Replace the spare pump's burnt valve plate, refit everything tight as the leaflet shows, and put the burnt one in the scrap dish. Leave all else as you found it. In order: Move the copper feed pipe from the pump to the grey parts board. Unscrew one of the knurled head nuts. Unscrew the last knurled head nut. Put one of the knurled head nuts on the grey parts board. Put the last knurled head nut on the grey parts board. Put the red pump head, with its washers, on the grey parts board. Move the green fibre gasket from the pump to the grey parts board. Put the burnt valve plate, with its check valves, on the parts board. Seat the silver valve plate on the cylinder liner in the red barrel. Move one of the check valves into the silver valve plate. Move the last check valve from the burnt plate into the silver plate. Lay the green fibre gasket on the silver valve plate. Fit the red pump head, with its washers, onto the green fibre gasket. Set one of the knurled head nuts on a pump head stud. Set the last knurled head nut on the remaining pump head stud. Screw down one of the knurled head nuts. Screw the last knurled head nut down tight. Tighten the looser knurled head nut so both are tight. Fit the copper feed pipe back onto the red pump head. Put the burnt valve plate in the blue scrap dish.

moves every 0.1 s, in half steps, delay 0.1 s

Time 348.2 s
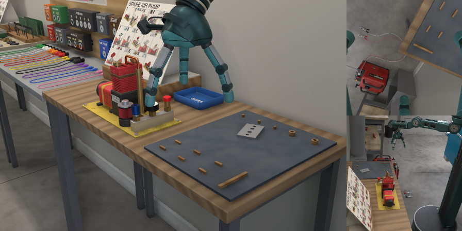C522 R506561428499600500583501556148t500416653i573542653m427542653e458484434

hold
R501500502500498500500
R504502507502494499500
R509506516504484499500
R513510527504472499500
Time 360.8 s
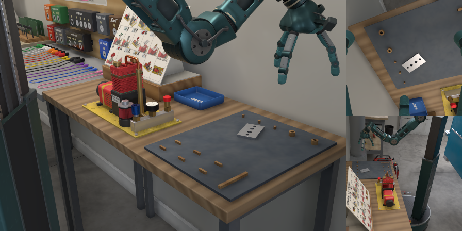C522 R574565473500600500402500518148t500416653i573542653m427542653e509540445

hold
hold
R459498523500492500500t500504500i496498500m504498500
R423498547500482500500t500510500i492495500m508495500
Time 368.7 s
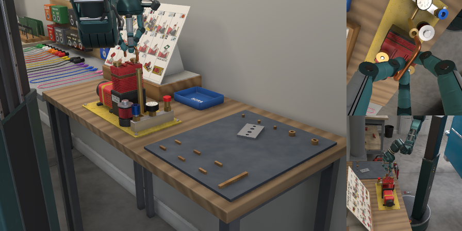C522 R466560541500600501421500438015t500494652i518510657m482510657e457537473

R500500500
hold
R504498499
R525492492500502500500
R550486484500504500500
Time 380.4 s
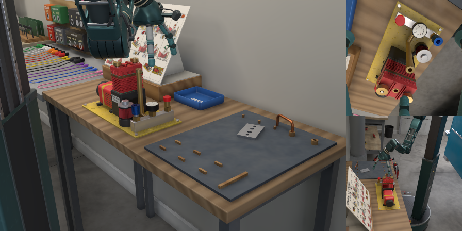C522 R477569534500600500419500441148t500416653i573542652m427542652e462540465

R487506504
hold
hold
hold
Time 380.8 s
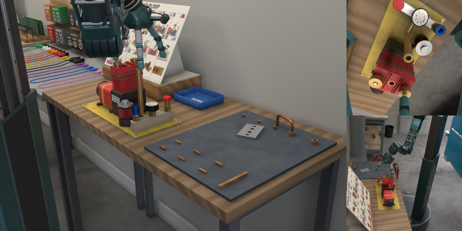C522 R473570535500600500420500440148t500416653i573542652m427542652e461540465

hold
Rt500496498i503502499m497502499
Rt500488493i510506494m489506494
Rt500480487i517510489m483510489
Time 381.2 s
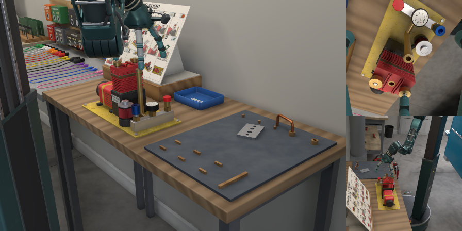C522 R473570535500600500420500440148t500414652i575543651m425543652e461540465

Rt500480485i518510487m482510487
Rt500486489
Rt500495494
hold
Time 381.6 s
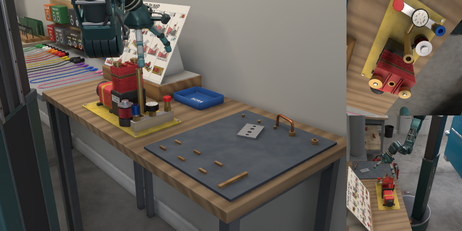C522 R474570535500600500420500440148t500392636i593554639m407554639e461540465

hold
R500516500
R499532498
R499532498
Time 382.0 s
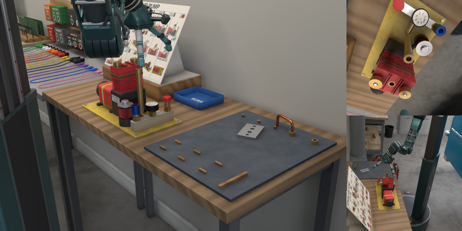C522 R473572535500600500420500440148t500392635i594554638m406554638e461541464

R503524497
R512514484
R521504473
R523500472
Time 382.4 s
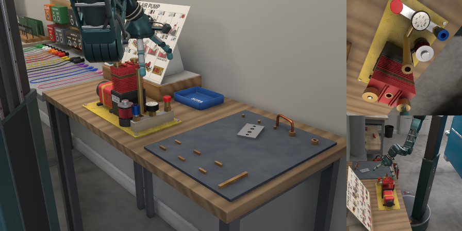C522 R475577533500600500420500440148t500392635i594554638m404556636e462544460

R524502476
R527502485m504498503
R534502494m506497504
R543502511m507496504
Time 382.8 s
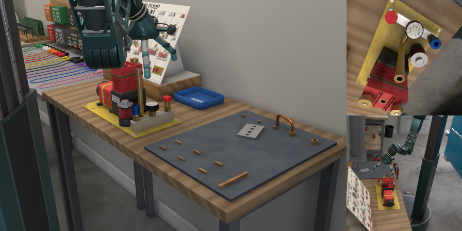C522 R479576529499600501421500439148t500392635i594554638m401557634e464545457

R547504529m507496504
R516506545m505497503
R480506548m502499501
R462500525m497502498
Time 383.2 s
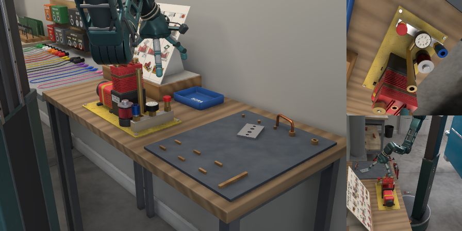C522 R484577535499600500420499440148t500392635i594554638m410552640e465541464

R462498493m496502497
R472498477m496502497
R480500475m496503497
R486500477m496502497
